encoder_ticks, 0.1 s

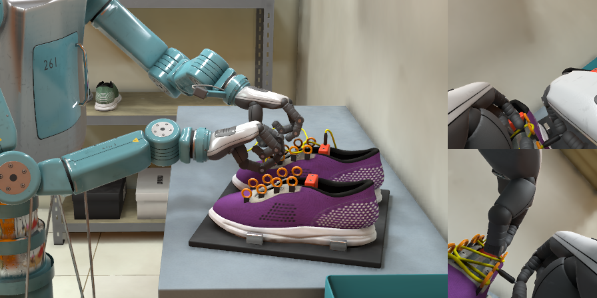R joints 26 12 -38 96 -45 -33 69, 615 -62 97, 75 19 -63, 64 2 77, 0, tips 18 38 106, 19 51 108, 7 44 63. L joints 53 12 -58 93 -3 -64 69, 614 -15 118, 40 -28 -87, -91 -2 -41, 6, tips 18 -31 106, 18 -62 108, 6 -43 74. Torso joints 285. Base. Camera 839 -1374 555, -23 92 -31, 97 25 1
2341,2184,1616,3140,1534,1675,2833,0,18,38,106,19,51,108,7,44,63,2651,2186,1389,3111,2018,1324,2838,6,18,-31,106,18,-62,108,6,-43,74,285,0,0,2048

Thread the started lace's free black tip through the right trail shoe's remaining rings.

2344,2206,1615,3154,1557,1668,2815,0,19,49,100,22,40,100,7,44,63,2647,2168,1393,3096,2010,1338,2850,7,18,-31,106,18,-62,108,6,-43,74,285,0,0,2048
